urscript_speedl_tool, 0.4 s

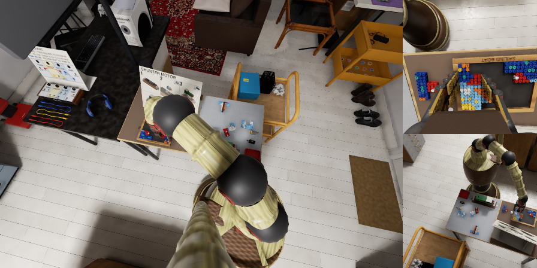R -241 969 353, 0 100 0, -98 0 21, 58. Base. Camera 1003, 0 93 36, 100 0 0

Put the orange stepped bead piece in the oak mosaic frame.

speedl(in_tool([-0.001, 0.000, 0.000, 0.00, 0.00, 0.00]), a=5)
rq_move(123)
set_base([0.000, 0.000, 0.000])
